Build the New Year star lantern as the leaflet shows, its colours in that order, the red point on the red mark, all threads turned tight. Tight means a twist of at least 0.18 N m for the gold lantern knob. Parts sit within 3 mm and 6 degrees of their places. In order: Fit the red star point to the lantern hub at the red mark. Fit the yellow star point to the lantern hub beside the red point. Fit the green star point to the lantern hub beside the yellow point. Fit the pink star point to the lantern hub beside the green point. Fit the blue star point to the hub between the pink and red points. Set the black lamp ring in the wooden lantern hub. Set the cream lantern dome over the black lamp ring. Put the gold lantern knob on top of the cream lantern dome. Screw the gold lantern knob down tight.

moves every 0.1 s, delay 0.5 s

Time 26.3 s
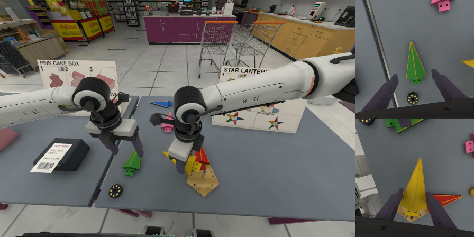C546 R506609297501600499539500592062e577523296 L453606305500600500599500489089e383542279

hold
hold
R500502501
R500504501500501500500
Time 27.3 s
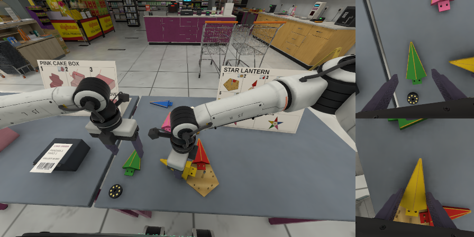C546 R504620297500600500536500593062e575529298 L453606305500600500599500489089e383542279

R500504500
R500505500
hold
hold
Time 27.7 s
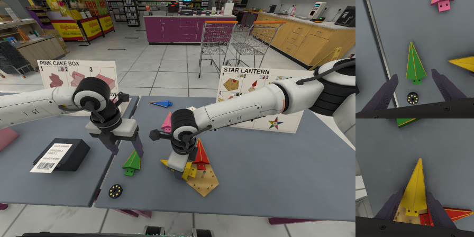C546 R504622297500600500536500593062e575530298 L453606305500600500599500489089e383542279

hold
R500501500500500500512
hold
hold
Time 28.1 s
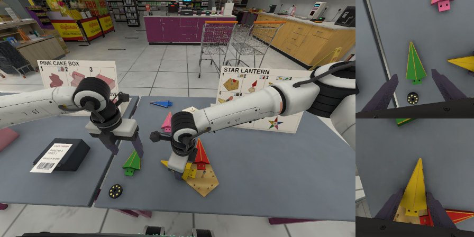C546 R504624297500600500536500593062e575531298 L453606305500600500599500489089e383542279

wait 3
R500492500 L500506500
R500480500e502485498 L501518500
R503466500500502500500 L501528500
R509453499500504500500 L500532500
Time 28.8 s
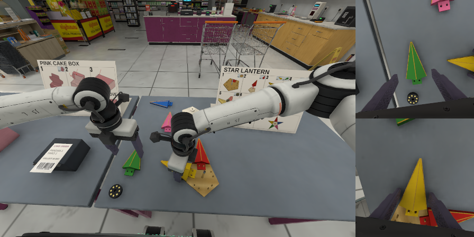C546 R504624297500600500536500593074e575531298 L453606305500600500599500489089e383542279

R524458496499508500500 L500530499501501500500
R544476493499515500500 L500524500
R557490491500520500500e554492475 L501515500500500500468
R560497490500521499500e557494469 L501506500
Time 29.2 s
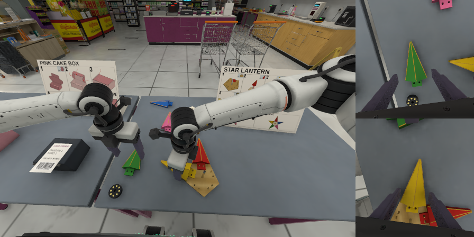C546 R504618297500600500536500593074e575528298 L453611305500600500599500489089e383543279

R560500490499521499500
R561501490499521499500
R562501490499521499500
R562501490499522499500
